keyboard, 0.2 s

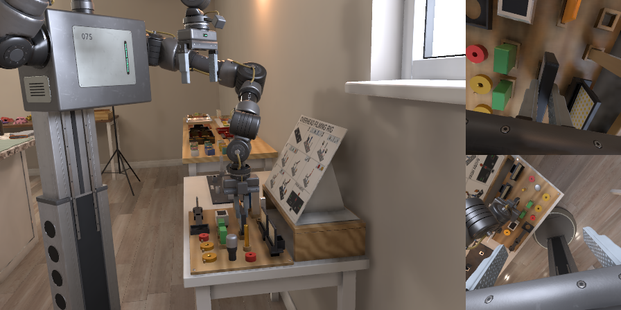R -86 3 1048, 0 100 0, -54 0 -84, 110. L 9 431 1173, 0 100 0, 99 0 12, 15. Base. Camera 512, -1 20 98, 100 4 0

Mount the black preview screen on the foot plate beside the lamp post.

L> r19 w1 x14
